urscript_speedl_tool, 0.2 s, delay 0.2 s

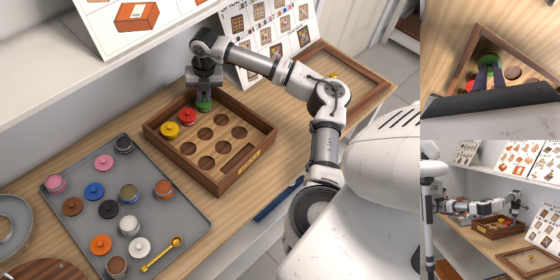R -15 903 801, -1 100 0, 100 1 4, 14. Base. Camera 967, 1 82 58, 100 -1 0

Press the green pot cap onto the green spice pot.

speedl(in_tool([0.001, 0.000, -0.040, 0.00, 0.00, 0.00]), a=5)
rq_move(254)
set_base([0.000, 0.000, 0.00])
